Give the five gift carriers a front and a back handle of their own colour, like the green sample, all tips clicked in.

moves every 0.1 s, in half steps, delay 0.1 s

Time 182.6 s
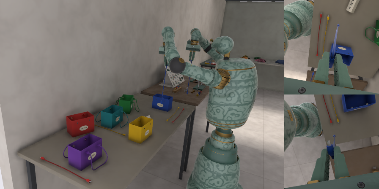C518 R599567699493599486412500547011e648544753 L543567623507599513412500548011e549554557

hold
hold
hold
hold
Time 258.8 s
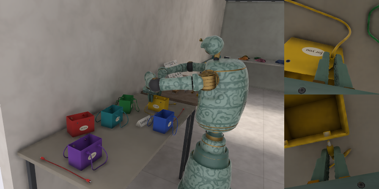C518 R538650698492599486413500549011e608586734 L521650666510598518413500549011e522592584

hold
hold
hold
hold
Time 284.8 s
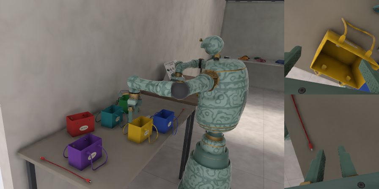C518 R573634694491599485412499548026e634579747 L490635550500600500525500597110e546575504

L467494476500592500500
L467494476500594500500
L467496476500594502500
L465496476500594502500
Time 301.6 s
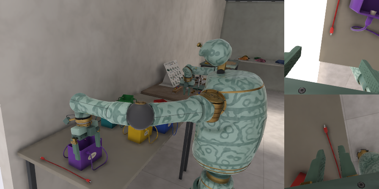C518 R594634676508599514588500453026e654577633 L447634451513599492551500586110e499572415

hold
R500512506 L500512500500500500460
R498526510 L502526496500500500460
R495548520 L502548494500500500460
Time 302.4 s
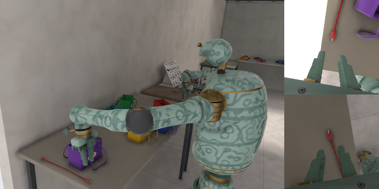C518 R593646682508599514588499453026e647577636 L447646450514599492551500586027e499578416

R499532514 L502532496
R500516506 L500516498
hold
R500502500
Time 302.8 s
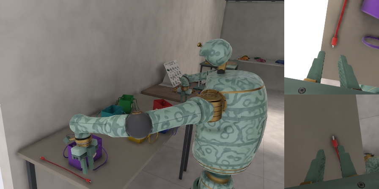C518 R593656686507599514589500454026e643578637 L447656449514599492550500587026e499582417

hold
R502504500
R502512498 L498510502500498500500
R504522496500498500500 L494522506500496500500
R506540492500496500500 L490542508500494500500
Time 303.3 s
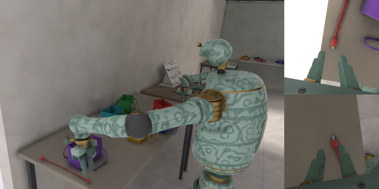C518 R593658686507599514589500454026e643578637 L447658450514599492549500587026e498582418

R508556492500496500500 L489556513500494500500
R506556494 L492556508500494502500
R502546498500498500500 L496546502
R502532498 L500532500
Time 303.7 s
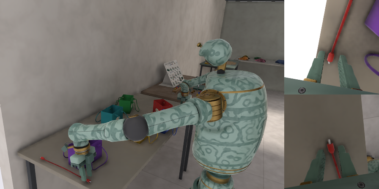C518 R594669685507599514590500456026e641580637 L445669452514599493545500589026e496588423

R500518498 L500518500
R500510500 L500508500
L500508500
hold
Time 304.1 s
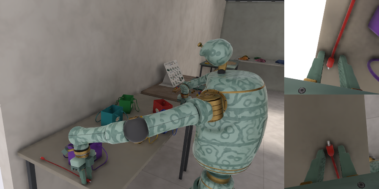C518 R594671685507599514590500457026e639581638 L445671452514599494545500589026e496590425

hold
R500510500500500500474 L500508500498500500474
hold
hold
hold
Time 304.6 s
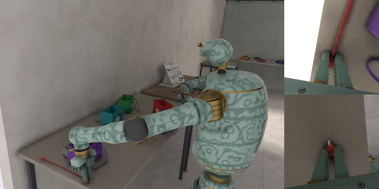C518 R594671685507599514590500457011e639582638 L445671452514599494545500589011e496590425

R500502500 L500502496
R500488500 L500492496
R498460500 L500470498
R498426498 L500442498
R494400494 L502420498
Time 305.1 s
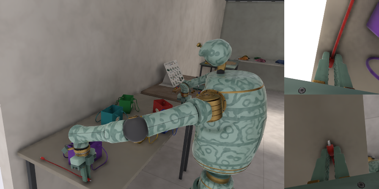C518 R593667685507599514590500457011e641580637 L444668452513599493545501589011e496588423

R483386489 L502404500
R479386485500504498500 L502394500502500498500
R477394485500512498500 L500390500
R477400485500534498500 L500390502500492498500
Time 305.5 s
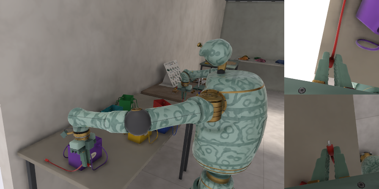C518 R590643682507599514590501456011e647576636 L444647452513599493545500589011e498578418

R475396483500562498500e468470508 L502390502498476498500e498472500
R475390483500582500500e456460510 L502392500500464498500e502450500
R473386483500592500500 L500392498500458498500
R473386481498594498500 L500386500500456500500
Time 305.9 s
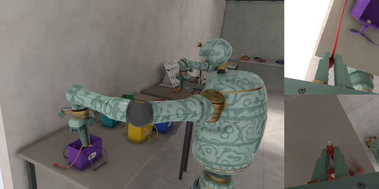C518 R585620679512599510564501423011e641571637 L445622452515599495530500595011e499568417

R471386479498592498500e440434499 L502390502500458500500
R467388478500592498500e443418489 L502392504500458498500
R463388474502594498500e443416481 L504392508500456498500
R454396468502594500500e439424477 L511394519500456500500
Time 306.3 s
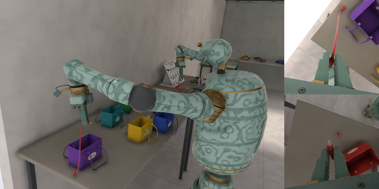C518 R578594675516599499497499400011e629557637 L445597452516599501497500600011e500556420

R442410461500592500500e435432471 L518400535498458500500
R430426451500590498500e430444469 L525414555498458500500
R419442444500590498500e431462473 L534432574500458500500
R411460438500592500500e439480477 L540452586502458498500e505470524
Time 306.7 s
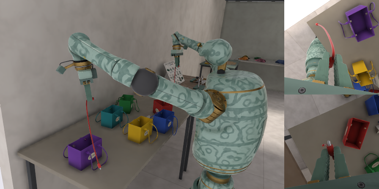C518 R566573666512599489432500427011e614542631 L448574460514599505464500593011e501545426

R405476435502592500500e447492481 L545470596502458498500
R403490435502592500500e451504486 L547484600500458500500
R403498433500592502500 L547496600500458500500
R407502436500588502500 L543502594502460498500
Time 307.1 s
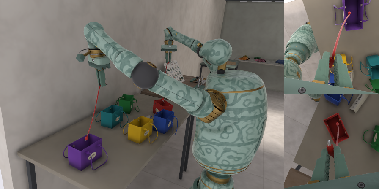C518 R544566652503599485401501489011e601539627 L458566480511599509436500577011e501542431

R417504444500580502500 L538504582502466498500
R436504455500562502500 L529504561502474500500
R459502472500540502500 L520504537502484500500
R479500485500522500500 L511502519500492500500
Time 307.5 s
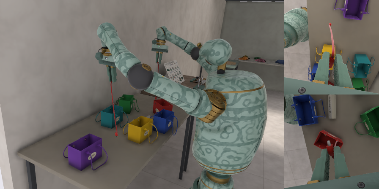C518 R526566639493599486411500546011e591543625 L466566498509599513418500558011e497545437

R494502494
hold
R502502500
hold
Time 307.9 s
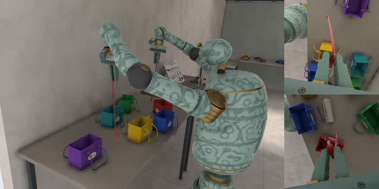C518 R523566638492599487416501555011e589544624 L467566501508599513416500555011e497545439

hold
hold
hold
L502504498
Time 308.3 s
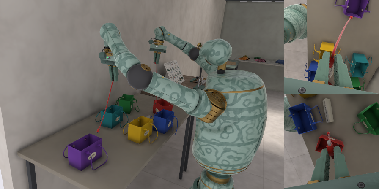C518 R523566638492599487416501554011e589544624 L467566501508599513416500555011e497545439

hold
hold
hold
hold
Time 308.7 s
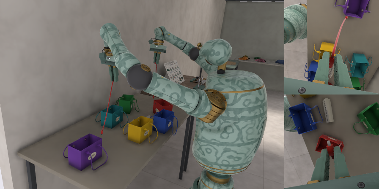C518 R523566638492599487416500554011e589544624 L467567501508599513416500555011e497545439

hold
hold
B501499498
B503498493
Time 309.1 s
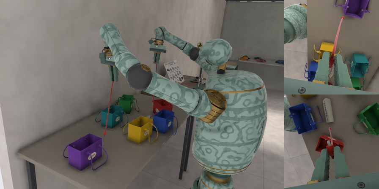C518 R523566638492599487416500554011e589544624 L467567501508599513416500555011e497545439

B506495485
B510492478
B513490471
B515488465
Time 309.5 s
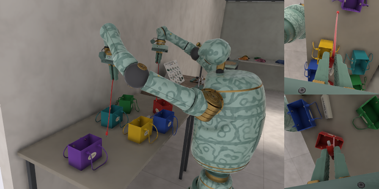C518 R528566644491599487418500558011e593544628 L466566509509599513419500558011e493545447

B517487460
B519485456
B520484453
B521483451
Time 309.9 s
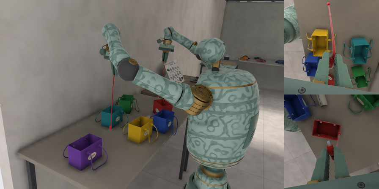C518 R540566659490599488425500566011e605544638 L465566532510599512425500566011e484545470

B521482450
L502500498 B521482449
B521483450
B520484453
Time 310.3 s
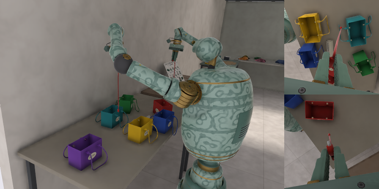C518 R564566682488599490437501578011e623544649 L468567570512599510438500578011e477545502

B518485457
B516487461
B514489467
B512491473
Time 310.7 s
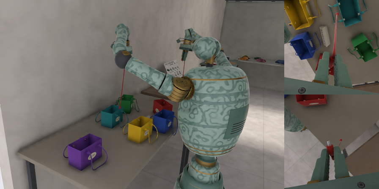C518 R585567697487599491449501586011e639544655 L475566599513599508449500586011e474545530

B509493480
B506495487
B503498494
hold
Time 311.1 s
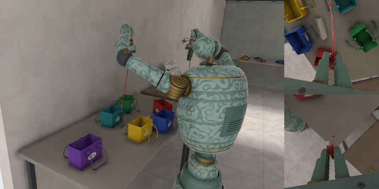C518 R596567703486599492454501589011e647544658 L480566612514599507455500589011e475545544

hold
hold
hold
hold
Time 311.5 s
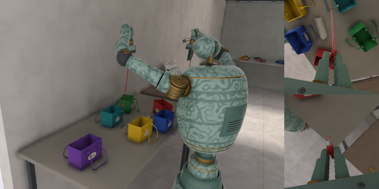C518 R596566703486599493455500589011e647544658 L480566612514599507455500589011e474545544

hold
hold
hold
hold
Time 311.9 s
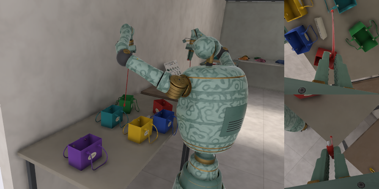C518 R596566703486599492455501589011e647544658 L480566613514599507455500589011e474545544

hold
hold
hold
hold
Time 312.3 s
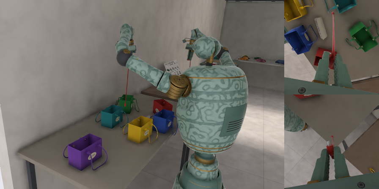C518 R596566703486599492455501589011e647544658 L480566613514599507455500589011e474545544

hold
hold
hold
hold
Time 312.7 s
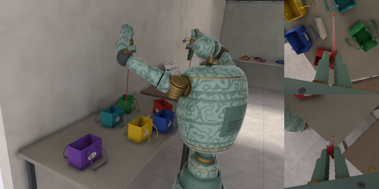C518 R596566703486599492455501589011e647544658 L480566613514599507455500589011e474545544

hold
hold
hold
hold
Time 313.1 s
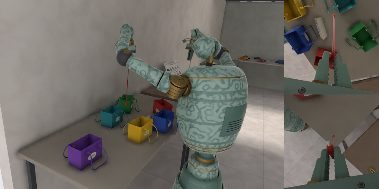C518 R596566703486599492455501589011e647544658 L480566613514599507455500589011e474545544

hold
hold
hold
hold
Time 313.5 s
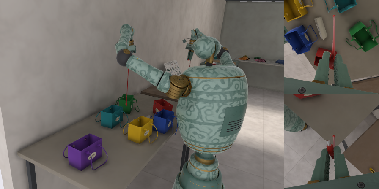C518 R596566703486599492455501589011e647544658 L480566613514599507455500589011e474545544

hold
hold
hold
hold
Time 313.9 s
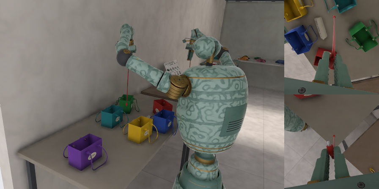C518 R596566703486599492455501589011e647544658 L480566613514599507455500589011e474545544

hold
hold
hold
hold
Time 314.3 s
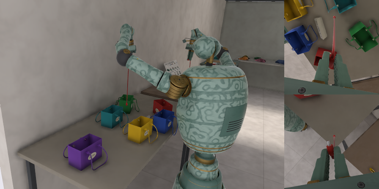C518 R596566703486599492455501589011e647544658 L480566613514599507455500589011e474545544

R506516498 L502516502
R510534496500502500500 L504534508500502500500
R516562491500506500500 L511564519500506500500
R513586483500506502500 L520588531500506500500
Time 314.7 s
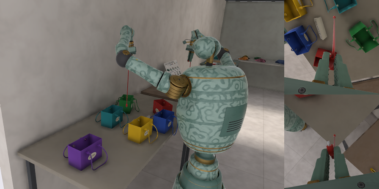C518 R597570703486599493455500589011e650546659 L480570613514599507455500589011e474548544

R491592470500504502500 L540598542500504500500
R464588458 L559598553
R443586447 L569596559
R431590439 L573592563500500500500
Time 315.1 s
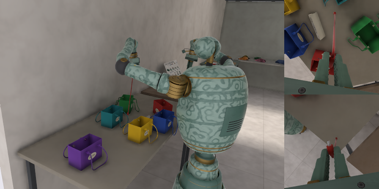C518 R595589697486599494458500591011e659561663 L488590623514599506458500591011e472560551

R425594444 L569594565
R426598452 L561598567
R428602461 L551602568
R430610469 L545606568
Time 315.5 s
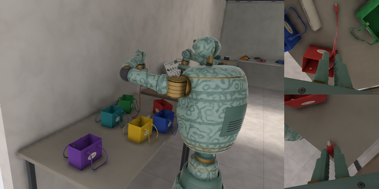C518 R579610685486599493458500591011e652575665 L503611637514599505458501591011e478573565

R433612475 L541606566502500502500
R433612477500502502500 L539606566
R443604483 L535600558
R455592486 L526590545
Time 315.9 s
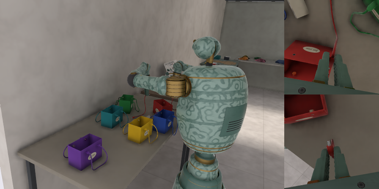C518 R563634679486599493458501591011e641589664 L513634652514599505459501591011e490585578

R474568491 L515566525
R490544496 L506542510
R498522500 L500520502
hold
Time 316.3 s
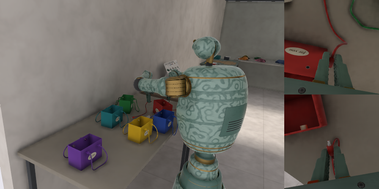C518 R557649677485599493459500591011e635597662 L518649659514599506458501591011e498593584

hold
hold
hold
L500502500
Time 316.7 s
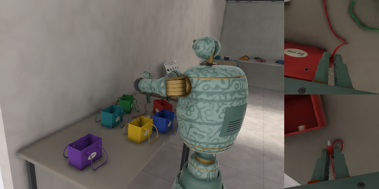C518 R557650677485599493459500591011e635598661 L517650659514599506458500591011e498593584

hold
hold
hold
hold
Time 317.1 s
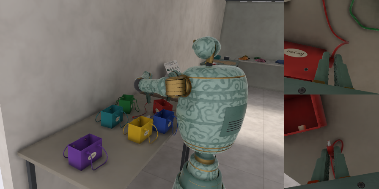C518 R557650677486599493459500591011e635598661 L517650659514599506458500591011e498593584

hold
hold
hold
hold
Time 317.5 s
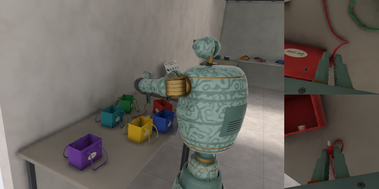C518 R557650677486599493459500591011e635598661 L517650659514599506458500591011e498593584

hold
hold
hold
hold
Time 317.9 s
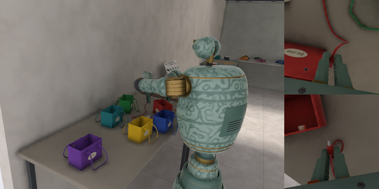C518 R557650677486599493459500591011e635598661 L517650659514599506458500591011e498593584

hold
hold
hold
hold
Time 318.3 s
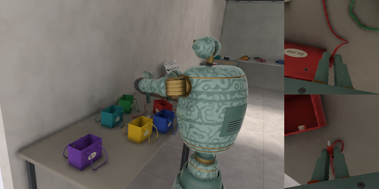C518 R557650677486599493459500591011e635598661 L517650659514599506458500591011e498593584

hold
hold
hold
hold
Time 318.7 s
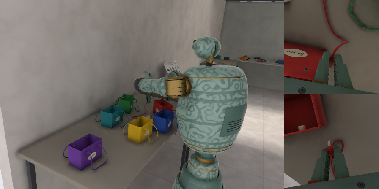C518 R557650677486599493459500591011e635598661 L517650659514599506458500591011e498593584

hold
hold
hold
hold
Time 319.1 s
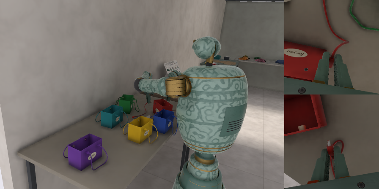C518 R557650677486599493459500591011e635598661 L517650659514599506458500591011e498593584

hold
hold
R505502478 L513500481
R508502458 L524500461
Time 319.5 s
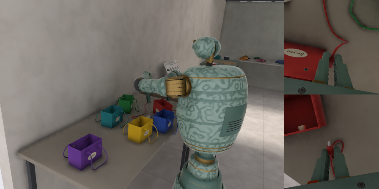C518 R557650677486599493459500591011e635598661 L517650659514599506458500591011e498593584

R506502452 L528500455
R502502456 L528500461e481516477
R497502472 L521502479
R493502488 L512502495
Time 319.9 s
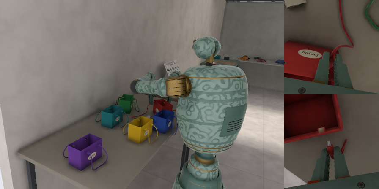C518 R558650668485599494459499591011e637599661 L523650650514599507458500591011e492596578

L506502502
hold
hold
hold
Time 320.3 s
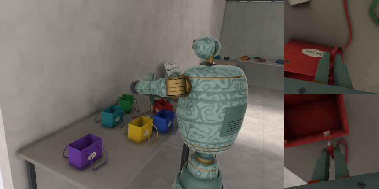C518 R557650666486599493459500591011e637600661 L524650650514599506458500591011e493597578

hold
hold
R498502498500498500500 L502502500500502500500
R494502496 L504502500
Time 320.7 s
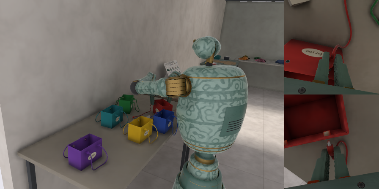C518 R557650666485599493459500591011e637600661 L524650650514599506458500591011e493597578

R494500494 L506502502
R494500494 L508500502
R490500494 L512500503
R486498493498500504500 L514498505502500498500
